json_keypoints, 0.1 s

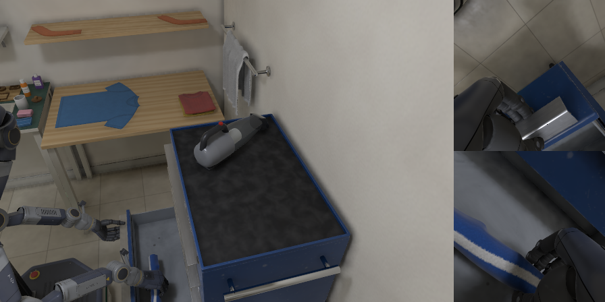R 519 -192 511, -1 0 -100, 100 7 -1, 28, tips 16 22 125, 21 67 126, 4 65 126, -13 64 122, -27 61 109. L 404 140 533, 99 0 -14, 14 0 99, 9, tips 15 -27 124, 20 -54 125, 5 -48 123, -13 -53 122, -27 -62 110. Base. Camera 609 -949 1826, 20 74 -64, 97 -26 0
{"right": {"points": [519.8, -192.1, 631.5, 494.8, -193.6, 511.7, 542.9, -190.2, 511.3], "thumb": [16.3, 22.5, 125.2], "index": [21.0, 66.6, 125.8], "middle": [3.7, 64.8, 126.0], "ring": [-12.6, 63.7, 122.2], "little": [-27.3, 60.6, 109.5]}, "left": {"points": [284.7, 139.9, 549.7, 405.5, 139.5, 547.7, 401.6, 139.6, 519.2], "thumb": [15.0, -27.2, 123.8], "index": [20.2, -53.9, 125.4], "middle": [5.0, -48.1, 123.2], "ring": [-12.8, -53.0, 122.3], "little": [-27.3, -62.4, 109.5]}, "base": [0.0, 0.0, 0.000]}

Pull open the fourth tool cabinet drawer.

{"right": {"points": [526.3, -192.5, 610.1, 509.1, -193.5, 490.2, 542.2, -191.2, 490.1], "thumb": [15.3, 28.7, 124.1], "index": [21.0, 63.5, 125.5], "middle": [3.8, 62.0, 124.5], "ring": [-12.4, 62.2, 121.7], "little": [-27.2, 60.4, 109.5]}, "left": {"points": [284.5, 140.8, 550.8, 404.7, 140.0, 542.6, 401.6, 140.1, 522.8], "thumb": [20.1, -62.5, 108.8], "index": [19.4, -33.4, 116.2], "middle": [4.9, -43.2, 120.5], "ring": [-11.9, -47.7, 120.1], "little": [-26.9, -59.6, 108.8]}}
